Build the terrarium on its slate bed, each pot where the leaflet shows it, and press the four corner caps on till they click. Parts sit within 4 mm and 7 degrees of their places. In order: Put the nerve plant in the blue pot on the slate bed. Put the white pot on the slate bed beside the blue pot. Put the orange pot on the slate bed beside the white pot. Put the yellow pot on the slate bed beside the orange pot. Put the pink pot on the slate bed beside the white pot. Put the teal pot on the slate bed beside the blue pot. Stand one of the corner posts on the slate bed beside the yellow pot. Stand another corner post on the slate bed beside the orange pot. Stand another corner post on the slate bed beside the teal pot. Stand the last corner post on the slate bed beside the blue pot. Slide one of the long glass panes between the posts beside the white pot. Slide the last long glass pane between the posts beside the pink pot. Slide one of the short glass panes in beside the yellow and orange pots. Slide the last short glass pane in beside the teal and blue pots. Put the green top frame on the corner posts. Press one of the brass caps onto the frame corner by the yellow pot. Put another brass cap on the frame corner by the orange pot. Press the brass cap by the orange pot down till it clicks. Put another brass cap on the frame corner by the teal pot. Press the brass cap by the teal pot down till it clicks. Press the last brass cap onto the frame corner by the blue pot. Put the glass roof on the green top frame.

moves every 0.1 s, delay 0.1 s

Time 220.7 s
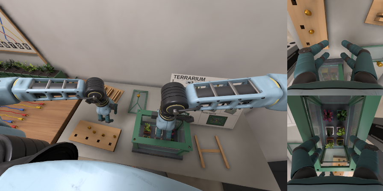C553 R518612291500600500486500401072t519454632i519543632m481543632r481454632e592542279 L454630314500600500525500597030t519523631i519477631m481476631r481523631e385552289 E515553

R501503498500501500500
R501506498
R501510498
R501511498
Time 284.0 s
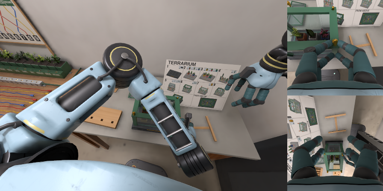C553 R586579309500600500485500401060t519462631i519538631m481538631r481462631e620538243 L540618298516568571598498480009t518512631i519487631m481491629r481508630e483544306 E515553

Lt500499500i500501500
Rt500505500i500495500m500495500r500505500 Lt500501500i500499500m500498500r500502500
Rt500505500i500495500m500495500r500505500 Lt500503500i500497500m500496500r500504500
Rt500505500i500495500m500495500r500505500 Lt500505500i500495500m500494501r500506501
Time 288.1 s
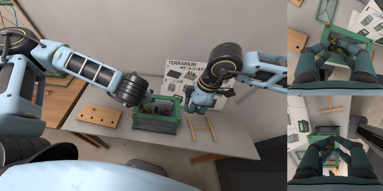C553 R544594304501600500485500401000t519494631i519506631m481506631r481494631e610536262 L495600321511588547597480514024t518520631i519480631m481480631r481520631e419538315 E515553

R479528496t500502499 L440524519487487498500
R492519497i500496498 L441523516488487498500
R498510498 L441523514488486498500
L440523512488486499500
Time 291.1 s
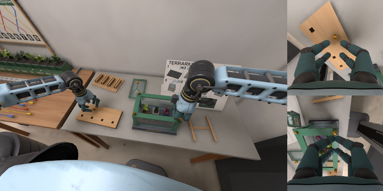C553 R537604303500600500485500401000t519493630i519507630m481507630r481493630e605540269 L420637333500600500570500571024t518520631i519480631m481480631r481520631e378554275 E515553

hold
hold
R500508499501499500500
R500516499 L501499499
R501519499
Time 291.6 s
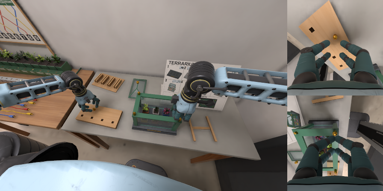C553 R537605303500600500485500401000t519493630i519507630m481507630r481493630e605541269 L420637333500600500570500571024t518520631i519480631m481480631r481520631e378554275 E515553

R501515499
R501511499
R500510498
R500509499i500495499
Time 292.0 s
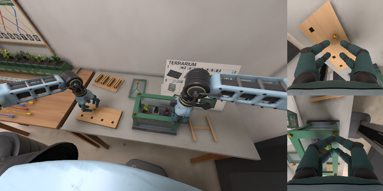C553 R537611303500600500486500401000t519494630i519506630m481507630r481493630e605543269 L420637333500600500570500571024t518520631i519480631m481480631r481520631e378554275 E515553

R500509499t500504498i500492498m500493497r500507497
R501509499t500505499
Ri500491497
R502509500t500506498m500493497
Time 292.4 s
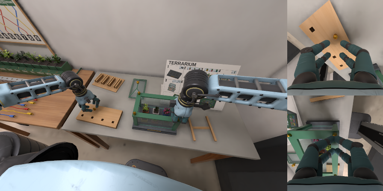C553 R537612304501600501486501401000t519494630i519505630m481506630r481494630e605544271 L420637333500600500570500571024t518520631i519480631m481480631r481520631e378554276 E515553

Rt500506498r500507497
Ri500490497
R501510499t500507498
Rt500506498i500491497
Rt500507498i500490497
hold
R501509499
R502504499t500502499i500496499m500498499r500502499
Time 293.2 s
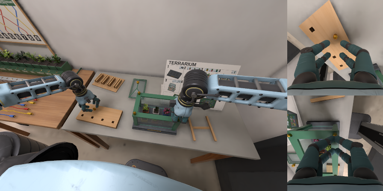C553 R537612304502600501486501401000t519494630i519505630m481506630r481494630e605544271 L420637333500600500570500571024t518520631i519480631m481480631r481520631e378554276 E515553

R502499499t500493500i500507500m500507500r500493500
R502497499t500487501i500514501m500513501r500487501
Rt500486501i500516501m500512501r500488501
hold
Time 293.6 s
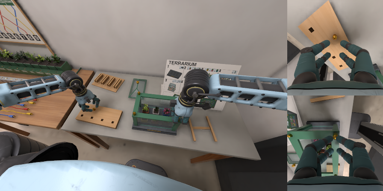C553 R537611303501600500486500401012t519485631i519513631m481514631r481486631e605543270 L420637333500600500570500571024t518520631i519480631m481480631r481520631e378554275 E515553

R500498498t500497500i500505500m500504500r500496500
R500502499
R501506499e499500501
R501509499e499500501
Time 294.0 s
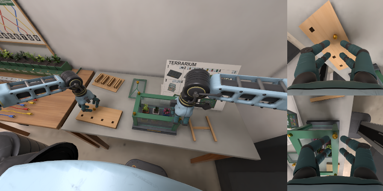C553 R537611303500600500486500401025t519479631i519520631m481520631r481480631e605544270 L420637333500600500570500571024t518520631i519480631m481480631r481520631e378554275 E515553

R501509499
hold
R501503499
hold
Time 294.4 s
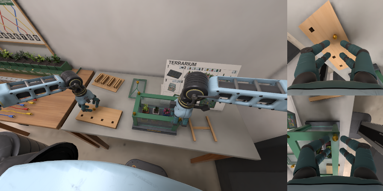C553 R537614303500600500486500401025t519479631i519520631m481520631r481480631e605544270 L420636333500600500570500571024t518520631i519480631m481480631r481520631e378554275 E515553

R501501499
hold
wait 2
R500500498t500505500i500491500m500495500r500505500
R500500497
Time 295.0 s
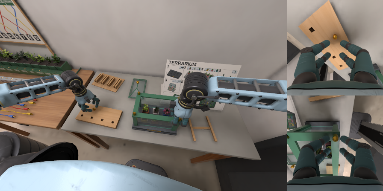C553 R537614303500600500486500401024t519480631i519520631m481520631r481480631e605544270 L420636333500600500570500571024t518520631i519480631m481480631r481520631e378554275 E515553

Rt500505500i500496500m500495500
Rt500505500i500496500m500495500r500505500
Rt500505500m500495500r500505500
Rt500510495i500484493m500485493r500515493
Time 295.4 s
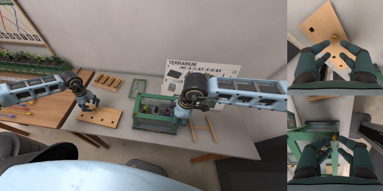C553 R537614303500600500486500401012t519486632i519514631m481514631r481486631e605544270 L420636333500600500570500571024t518520631i519480631m481480631r481520631e378554275 E515553

R501498499t500519490i500471483m500473484r500527485
R501497499t500519489i500469481m500475484r500524484
Rt500518491i500472484m500481489r500519489
Rt500517492i500473485m500482490r500518490
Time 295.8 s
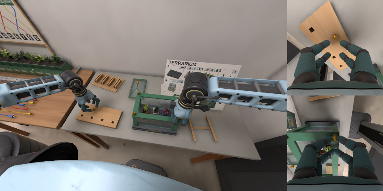C553 R537614303500600500486500401008t519488630i519512631m481505627r481495627e605544270 L420636333500600500570500571024t518520631i519480631m481480631r481520631e378554274 E515553

R500497498
Rr500517490
hold
Rt500516493i500474486m500483491r500517491
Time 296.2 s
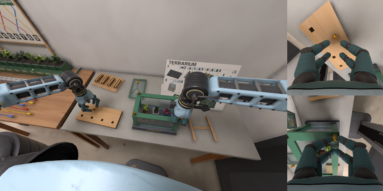C553 R537613303500600500486500401008t519488630i519512631m481505628r481495628e605543270 L420636333500600500570500571024t518520631i519480631m481480631r481520631e378554274 E515553

Rr500516491
Rm500484491
Rt500515493i500475487
R501499499t500512495i500481491m500488494r500512494 Lt500503500i500497499m500496500r500503500
R501501499t500504498i500493497m500496498r500504498 L500499498
R501502499t500499500i500501500m500501500r500499500 Li500497500m500497500r500503500
R501502498t500497500i500503500m500503500r500497500
Rt500495500i500505500m500505500r500495500
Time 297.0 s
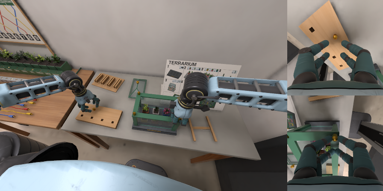C553 R537614303500600500486500401012t519486631i519513631m481507629r481493628e605544270 L420636333500600500570500571029t518523631i519477631m481477631r481523631e378554274 E515553

Rt500494500i500507500m500509501r500491501
R501498499i500505500m500510502r500491502
R501487499t500498500m500508502r500492502
R503475499
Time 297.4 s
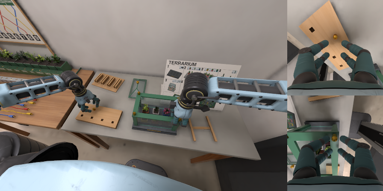C553 R537614303500600500486500401024t519480631i519519631m481516630r481484630e605544270 L420636333500600500570500571030t518523631i519477631m481477631r481523631e378554274 E515553

R512468497m500503501r500497501
R525468495
R542477492 L501499498
R555488490 L501499498
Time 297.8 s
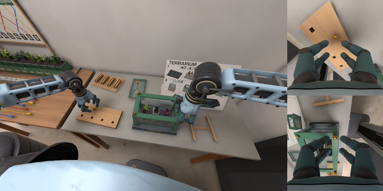C553 R542603302500600501486501401024t519480631i519520631m481519631r481481631e608540266 L420636333500600500570500571030t518523631i519477631m481477631r481523631e378554274 E515553

R562498489m500501500
R564503489
R564505489e522509450
R562505490e518508451
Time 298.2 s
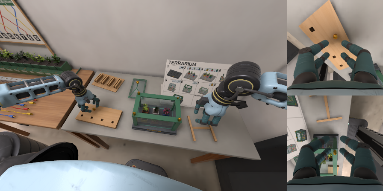C553 R563602299499600501486501401024t519480631i519520631m481520631r481481631e619542249 L420636333500600500570500571030t518523631i519477631m481477631r481523631e377554274 E515553

R553505491
R540504492
R524503495
R512501497
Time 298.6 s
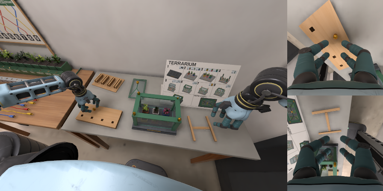C553 R580604296499600501486501401024t519480631i519520631m481520631r481481631e624545234 L420637333500600500570500571030t518523631i519477631m481477631r481523631e377554275 E515553

hold
R501500499
R501500499
hold
hold
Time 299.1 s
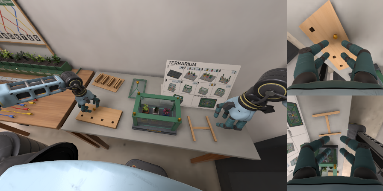C553 R582604296500600500486500401024t519480631i519520631m481520631r481481631e624546232 L420637333500600500570500571030t518523631i519477631m481477631r481523631e378554275 E515553

hold
hold
L500509499500499500500
L501518499
L501525499
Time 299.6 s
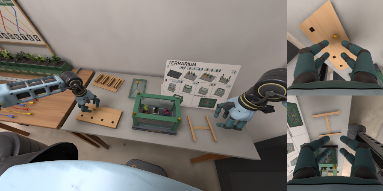C553 R582604296500600500486500401024t519480631i519520631m481520631r481481631e624546232 L420637333500600500570500571030t518523631i519477631m481477631r481523631e378554275 E515553

L501526499
L500521499
L500515499
hold
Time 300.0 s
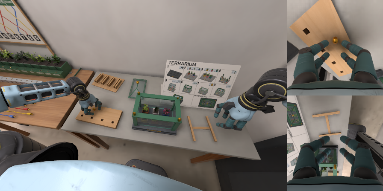C553 R582604296500600500486500401024t519480631i519520631m481520631r481481631e624546232 L420646333500600500570500572030t518523631i519477631m481477631r481523631e379555279 E515553

L500503499
hold
hold
hold
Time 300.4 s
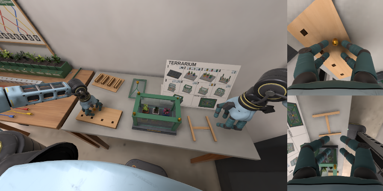C553 R582604296500600500486500401024t519480631i519520631m481520631r481481631e624546232 L420648333500600500570500572030t518523631i519477631m481477631r481523631e380556279 E515553

Lt500489500i500512500m500512500r500488500
hold
Lt500497500i500505499m500505499r500496499
Lt500488495i500519492m500519492r500481492
Lt500480490i500530483m500529484r500471484
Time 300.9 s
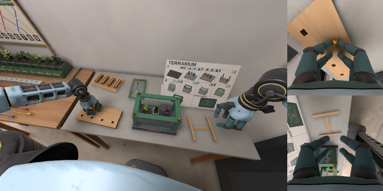C553 R582604296500600500486500401024t519480631i519520631m481520631r481481631e624546232 L420648333500600500570500572013t518514631i519485631m481486631r481514631e380556279 E515553

Lt500475486i500535477m500533478r500467478
Lt500477488i500534478m500526483r500474483
Lt500479489i500533479m500525484r500475484
Lm500524484r500476484
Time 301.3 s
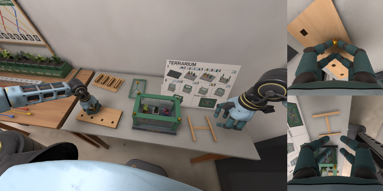C553 R582604296500600500486500401024t519480631i519520631m481520631r481481631e624546232 L420648333500600500570500572008t518512629i519488630m481495627r481505627e380556279 E515553

Lt500480490i500532481m500523485r500477485
Li500531481
L500499499t500481490m500522485
L500498499t500481491m500522486r500478486
L500497499i500530482
L500488499
L500474499
L503458499
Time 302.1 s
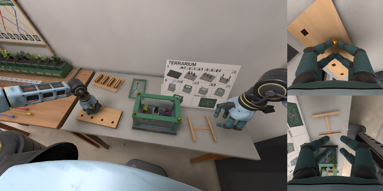C553 R582604296500600500486500401024t519480631i519520631m481520631r481481631e624546232 L420647333500600500570500572008t518512630i519488630m481495628r481505627e379555279 E515553

L507445499500501500500t500482491m500521487r500479487
L516439499500502500500
L528440498500503500500
L542449498499505501500
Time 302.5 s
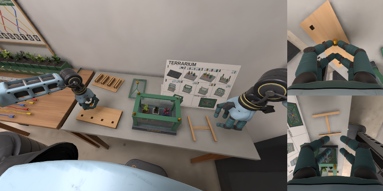C553 R582604296500600500486500401024t519480631i519520631m481520631r481481631e624546232 L421633333500600501570499571008t518512630i519488630m481495628r481505628e377553274 E515553

L554461498499506501500
L562472498499507500500
Re500501500 L566480498499508500500e526493548
L568485498500508500500e532492550
